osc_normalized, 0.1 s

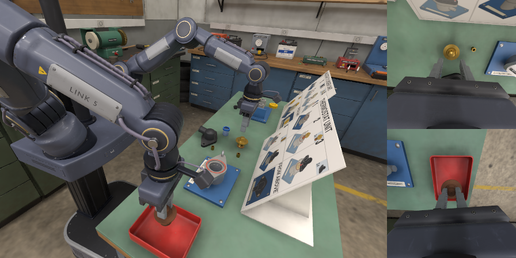R 506 -258 104, 0 0 -100, 0 -100 0, 19. L 629 205 104, 0 0 -100, -14 -99 0, 40. Camera 642 -484 493, -28 80 -54, 93 36 6

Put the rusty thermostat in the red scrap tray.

[0.001, 0.002, -0.047, 0.000, 0.000, 0.000, 0.99, 0.000, 0.001, 0.000, 0.000, 0.000, 0.000, 0.27]
